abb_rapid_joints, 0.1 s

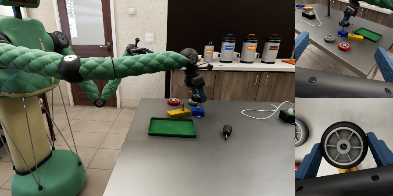R joints 82 4 -70 39 -110 74 1, 1125 27 98, 30 18 -94, 52 -85 0, 74. L joints 23 10 27 125 68 -84 145, 722 375 248, 77 -63 -7, -63 -76 -12, 110. Torso joints 628. Camera 1147 -857 419, -30 88 -36, 95 32 0
T_ROB_R: MoveAbsJ [82.2,4.2,-70.0,38.5,-110.5,74.4,0.6], vmax, fine, tool0;
T_ROB_R: g_MoveTo 73.7;
T_ROB_L: MoveAbsJ [23.5,10.2,27.2,124.8,67.9,-84.3,144.5], vmax, fine, tool0;
T_ROB_L: g_MoveTo 110.0;
Set_torso [628.2];

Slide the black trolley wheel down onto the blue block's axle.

T_ROB_R: MoveAbsJ [82.2,4.2,-70.0,38.4,-110.5,74.3,0.5], vmax, fine, tool0;
T_ROB_R: g_MoveTo 63.9;
